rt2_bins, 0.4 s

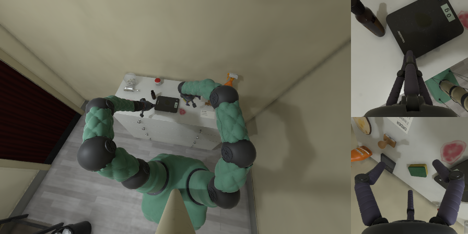R 637 -29 164, 35 -32 -88, -80 39 -46, 102. L 579 301 73, 58 -33 -74, -11 -94 33, 2. Camera 40 13 947, 46 8 -88, 17 -99 0

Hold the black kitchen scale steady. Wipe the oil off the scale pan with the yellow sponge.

0 157 139 108 90 133 171 0 128 128 128 128 128 128 255
